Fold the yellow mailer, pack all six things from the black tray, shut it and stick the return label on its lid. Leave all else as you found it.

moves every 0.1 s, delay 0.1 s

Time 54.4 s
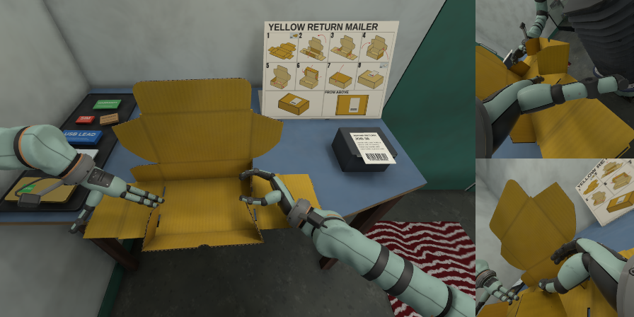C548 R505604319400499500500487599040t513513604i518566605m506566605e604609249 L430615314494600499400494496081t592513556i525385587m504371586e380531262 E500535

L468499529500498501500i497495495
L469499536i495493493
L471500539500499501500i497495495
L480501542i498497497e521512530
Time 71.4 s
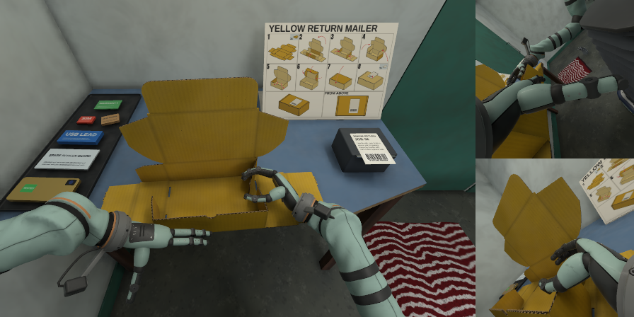C547 R507603320400501493493489599040t513513604i518566605m503566605e577626235 L460618288509600502403509476081t592513555i522380581m504371586e372570243 E500535

L449496497498501508500
Rt487492498m497501500 L449496497498501507500
L451497500498501507500
Rt488492498 L455497508498501507500
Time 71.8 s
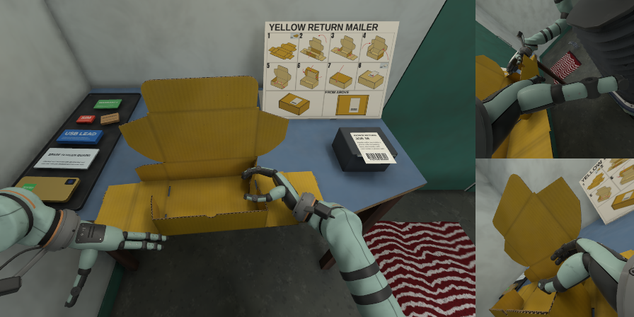C547 R507603320400502493493489599042t514512605i518566605m503566605e576626235 L437616287498600500402498478081t592513555i522380581m504371586e367549233 E500535

L460498520498502506500
L465499533499502504500
Rt488492498 L470500542500502503500
L476500546500503503500
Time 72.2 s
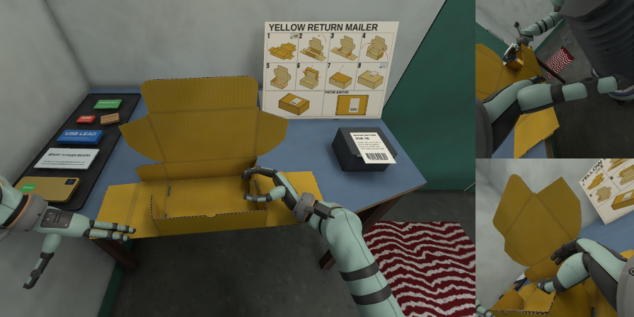C547 R507603320400502493493489599042t514511605i518566605m503567605e576626234 L420616297492600498402492481081t592513555i522380581m504371586e368553236 E500535

L482500549500503503500
Rt489493498 L487500552
L491499553500501502500
L494499553
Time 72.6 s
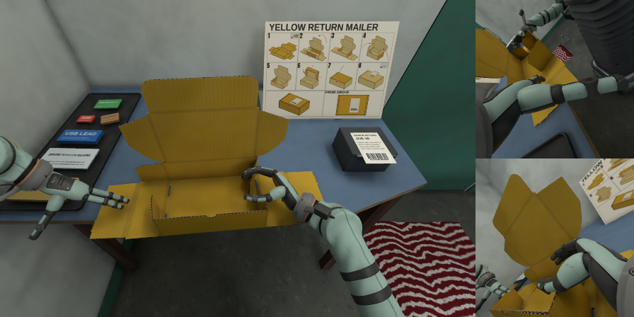C547 R507603320400502493493489599043t515511605i518566605m503567605e576626234 L412617318491600497402490486081t592513555i522380581m504371586e374565252 E500535

L498500550501500501500
L504500543
Rt489493498 L511499529
L518498509
